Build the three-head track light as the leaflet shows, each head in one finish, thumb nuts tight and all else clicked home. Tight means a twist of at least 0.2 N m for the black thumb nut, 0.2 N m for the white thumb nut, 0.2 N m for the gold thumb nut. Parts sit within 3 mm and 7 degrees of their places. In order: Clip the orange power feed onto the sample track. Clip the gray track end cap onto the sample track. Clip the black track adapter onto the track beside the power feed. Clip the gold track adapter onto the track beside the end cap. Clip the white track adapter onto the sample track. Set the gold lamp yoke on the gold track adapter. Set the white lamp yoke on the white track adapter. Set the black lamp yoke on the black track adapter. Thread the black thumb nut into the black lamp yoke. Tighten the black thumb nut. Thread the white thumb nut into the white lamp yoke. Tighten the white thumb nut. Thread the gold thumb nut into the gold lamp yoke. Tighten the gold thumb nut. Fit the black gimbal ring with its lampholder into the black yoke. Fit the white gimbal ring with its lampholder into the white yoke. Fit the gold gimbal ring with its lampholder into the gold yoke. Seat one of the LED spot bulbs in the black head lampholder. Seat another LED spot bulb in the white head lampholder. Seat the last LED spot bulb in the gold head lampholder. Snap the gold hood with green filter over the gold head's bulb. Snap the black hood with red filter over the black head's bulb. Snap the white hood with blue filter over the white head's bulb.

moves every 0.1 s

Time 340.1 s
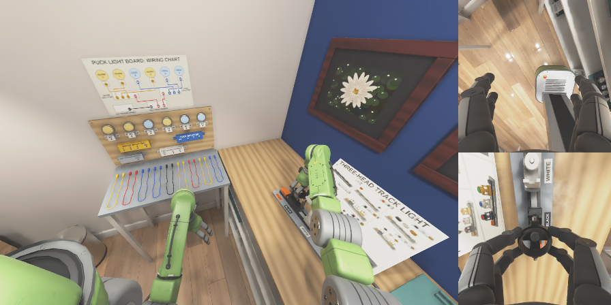C538 R597661371501600500406501467038t519474646i518528646m482528646r482474645e576604297 L465678328500600500597500478126t518574647i518426647m482426647r482574647e460641255

R500505499i503453475m503454476r503544477
R500506499i503453475m503454476r503544477
R499505498i503453475m503454476r503544477
Ri503453475m503454476r503544477
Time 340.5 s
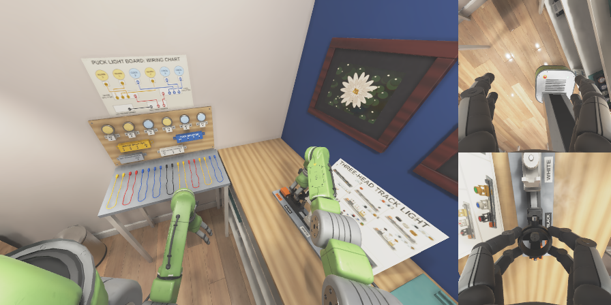C538 R597664371501600500405501468038t519474646i518528646m482528646r482474645e576605297 L465678328500600500597500478126t518574647i518426647m482426647r482574647e460641255

Ri503453475m503454476r503544477
R500499499i503453475m503454476r503544477
Ri503453475m503454476r503544477
Ri503453475m503454476r503544477
R500501499i503453475m503454476r503544477
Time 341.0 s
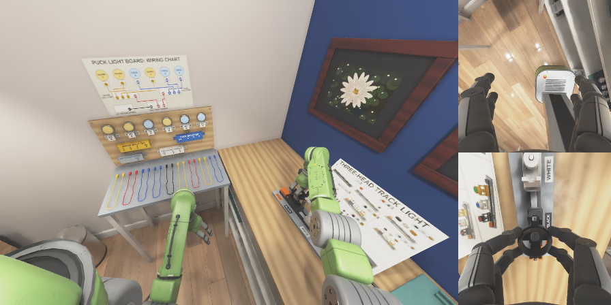C538 R597664371501600500405501468038t519474646i518528646m482528646r482474645e576605297 L465678328500600500597500478126t518574647i518426647m482426647r482574647e460641255

R499506499i503453475m503454476r503544477
R499511498i503453474m503454476r503544477
R499512498i503453474m503454476r503544477
R500513498i503453475m503454476r503544477
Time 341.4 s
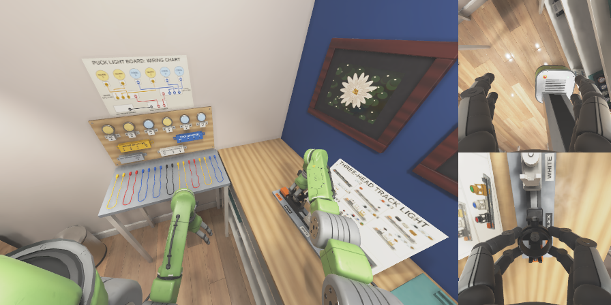C538 R598667372501600500405501468038t519473646i518528645m482528645r482474645e576606298 L466678329500600500597500478126t518574647i518426647m482426647r482574647e460641256

R500518498i503454475m503454476r503544477
R500520498t500533484i500454476r500545476
hold
R500515499
